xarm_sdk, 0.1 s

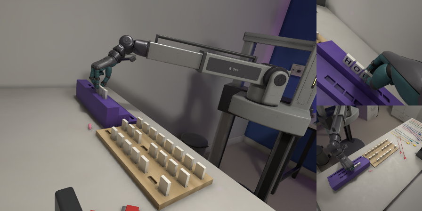R 598 -583 943, 14 0 -99, 97 -21 13, 5, tips 15 37 122, 23 59 122, 6 56 122, -8 28 64, -17 31 56. Base. Camera 1192 92 1200, -81 -49 -33, -56 81 17
arm.set_servo_cartesian([598.4, -583.4, 942.6, 172.3, -1.7, 78.1])
arm.set_gripper_position(48)
arm.move_thumb(15.3, 37.3, 121.6)
arm.move_index(23.3, 58.5, 122.1)
arm.move_middle(6.1, 56.4, 122.4)
arm.move_ring(-7.7, 28.2, 64.2)
arm.move_little(-16.6, 30.6, 55.9)
base.move(0.0, 0.0, 0.0)

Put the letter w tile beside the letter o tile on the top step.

arm.set_servo_cartesian([597.9, -583.5, 941.2, 167.9, -1.7, 78.3])
arm.set_gripper_position(35)
arm.move_thumb(15.3, 36.3, 121.6)
arm.move_index(23.3, 59.5, 122.1)
arm.move_middle(7.1, 56.4, 122.4)
arm.move_ring(-7.7, 27.2, 64.2)
arm.move_little(-16.1, 30.5, 56.7)
